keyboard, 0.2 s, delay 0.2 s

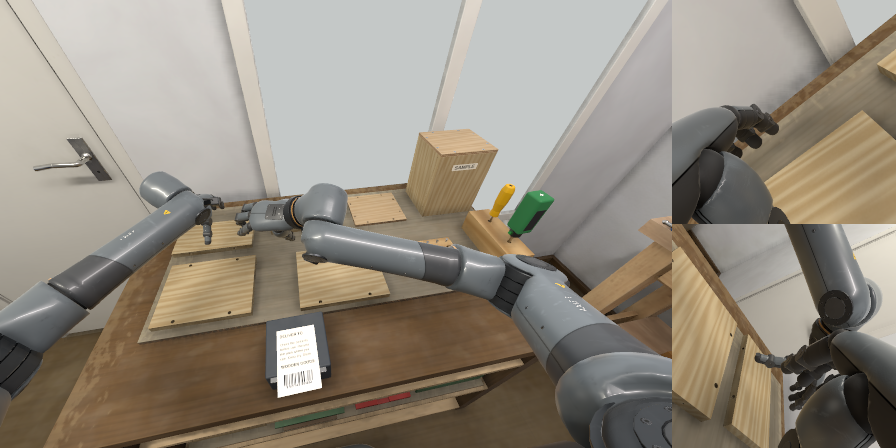R -167 422 424, -24 84 48, -96 -28 1, 96, tips 17 -13 122, 29 106 123, 6 107 125, -18 107 121. L -366 503 541, 1 100 1, 17 1 -98, 96, tips 16 29 113, 31 -121 113, 6 -123 115, -20 -123 110. Base. Head -8 43. Camera 576, 0 68 73, 100 0 0

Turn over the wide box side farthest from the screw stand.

R> a15 f1 s27 k8
